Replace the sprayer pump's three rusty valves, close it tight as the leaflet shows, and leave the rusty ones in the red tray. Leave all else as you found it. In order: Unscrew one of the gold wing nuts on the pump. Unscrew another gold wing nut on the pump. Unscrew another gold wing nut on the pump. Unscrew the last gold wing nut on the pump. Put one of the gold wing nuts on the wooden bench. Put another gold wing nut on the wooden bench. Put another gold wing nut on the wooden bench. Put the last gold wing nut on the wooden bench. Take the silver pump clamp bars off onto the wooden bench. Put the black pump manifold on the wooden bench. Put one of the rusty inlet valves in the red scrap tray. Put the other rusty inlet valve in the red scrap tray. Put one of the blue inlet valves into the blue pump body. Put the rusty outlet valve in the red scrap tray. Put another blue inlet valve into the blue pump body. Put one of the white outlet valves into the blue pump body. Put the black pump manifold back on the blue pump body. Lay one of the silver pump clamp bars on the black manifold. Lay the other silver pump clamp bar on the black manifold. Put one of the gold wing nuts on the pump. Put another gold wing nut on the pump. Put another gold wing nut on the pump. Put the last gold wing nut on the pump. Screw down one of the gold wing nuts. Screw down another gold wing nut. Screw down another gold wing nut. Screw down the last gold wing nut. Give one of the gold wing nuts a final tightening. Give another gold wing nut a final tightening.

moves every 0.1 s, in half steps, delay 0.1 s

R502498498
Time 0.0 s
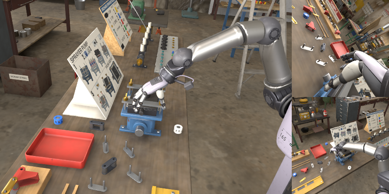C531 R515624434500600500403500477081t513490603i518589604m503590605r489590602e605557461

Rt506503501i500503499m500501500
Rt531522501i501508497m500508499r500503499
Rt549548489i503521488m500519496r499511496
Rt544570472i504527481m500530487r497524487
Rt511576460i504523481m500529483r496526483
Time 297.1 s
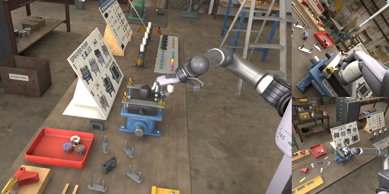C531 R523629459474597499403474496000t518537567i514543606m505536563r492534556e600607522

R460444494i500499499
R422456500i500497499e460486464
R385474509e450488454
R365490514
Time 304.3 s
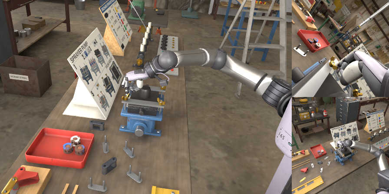C531 R495630464474597499404474496000t518537567i514540604m505536563r492534556e588605511

R510496448i499500499
R494498450i499499499
R480498461i500496498e475498469
R469498471i500494498e474502467
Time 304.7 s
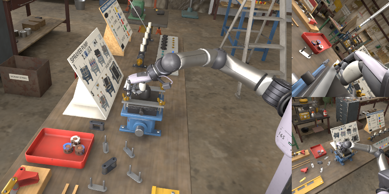C531 R496629458474597499403474496000t518537567i515539603m505536563r492534556e587605510

R463500488i500495498
R460500506i500498500
R467500524i500499500
R478500537i500501501
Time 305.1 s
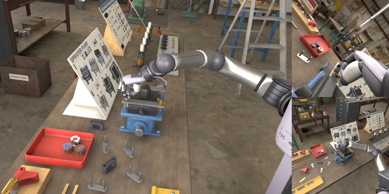C531 R491629456474597499403474496000t518537567i516531600m505536563r492534556e583605505

R494500546i500500499
R508500546i500500499
R518500541i499501500
R522500533i499501501
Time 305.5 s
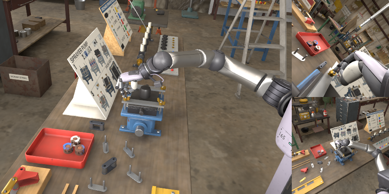C531 R489629461474597498404474495000t518537567i516533601m505536563r492534556e584605506

R527502527
R527502521i500498499
R530502511
R532498499
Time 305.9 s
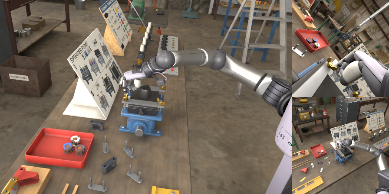C531 R492630466474597499403474496000t518537567i515537603m505536563r492534556e587605510

R533496487i501495498
R529496479
R521496471i501495498
R513498471i499502501
